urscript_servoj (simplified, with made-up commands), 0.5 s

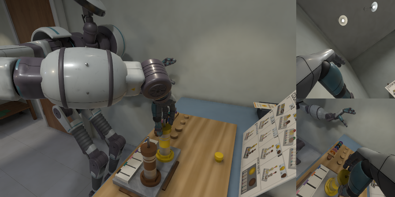R joints 127 59 -105 107 122 -57 -55, 644 -193 187, 0 0 -100, -3 100 0, 58, tips 21 18 154, 33 97 155, 9 97 155. L joints -9 13 17 141 12 21 5, 477 313 249, 100 -1 -2, -2 9 -100, 119, tips 21 14 152, 30 -130 154, 6 -130 154. Torso joints 422. Base. Camera 876 -690 543, -47 79 -40, 87 49 -5
right: servoj([2.2207, 1.0329, -1.8379, 1.8746, 2.1285, -0.9961, -0.9683])
right: rq_move(130)
right: set_thumb([0.021, 0.018, 0.154])
right: set_index([0.033, 0.097, 0.155])
right: set_middle([0.009, 0.097, 0.155])
left: servoj([-0.1612, 0.2335, 0.2981, 2.4613, 0.2144, 0.3647, 0.0861])
left: rq_move(0)
left: set_thumb([0.021, 0.014, 0.152])
left: set_index([0.030, -0.130, 0.154])
left: set_middle([0.006, -0.130, 0.154])
set_torso([0.422])
set_base([0.000, 0.000, 0.0000])

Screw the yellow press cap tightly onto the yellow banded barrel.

right: servoj([2.1515, 0.7870, -1.7650, 1.6351, 2.2386, -1.6202, -1.8507])
right: set_thumb([0.021, 0.019, 0.153])
right: set_index([0.034, 0.097, 0.155])
right: set_middle([0.009, 0.098, 0.155])
left: servoj([-0.1630, 0.2339, 0.2975, 2.4594, 0.2141, 0.3681, 0.0864])
left: set_thumb([0.021, 0.013, 0.152])
set_torso([0.423])
